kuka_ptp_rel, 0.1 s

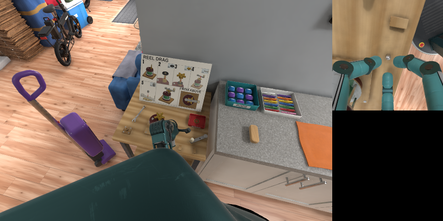R joints -78 10 99 -27 -80 -137, 215 383 48, 0 0 -100, -84 -54 0, 24, tips 0 -20 152, 17 10 152, -18 10 152. Torso joints 721. Base. Head 66 54. Camera 60 67 807, 24 54 -81, 91 -41 0

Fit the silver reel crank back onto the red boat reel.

PTP_REL {A1 -0.10, A2 -0.20, A3 -1.55, A4 -0.44, A5 1.25, A6 1.33}
GRIP(23.9)
